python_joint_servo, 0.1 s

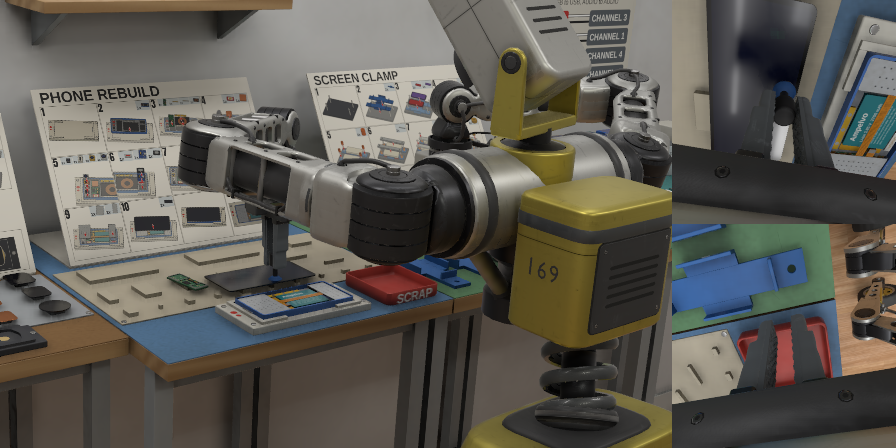R joints 106 55 -101 120 -81 87 -24, 376 -207 90, 0 0 -100, -100 5 0, 14. L joints 92 11 -95 68 97 -89 -38, 504 30 44, -7 1 -100, -99 8 7, 16. Torso joints 348. Base. Camera -825 1048 602, 73 -62 -28, -64 -77 6
right.servo_j([1.854, 0.963, -1.764, 2.087, -1.409, 1.527, -0.420])
right.gripper.move(0.014)
left.servo_j([1.611, 0.190, -1.665, 1.189, 1.692, -1.547, -0.663])
left.gripper.move(0.016)
torso.move(0.348)
base.move(0.000, 0.000, 0.000)

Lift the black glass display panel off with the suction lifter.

right.servo_j([1.853, 0.961, -1.764, 2.082, -1.407, 1.528, -0.423])
left.servo_j([1.572, 0.094, -1.650, 0.946, 1.767, -1.654, -0.804])
left.gripper.move(0.000)
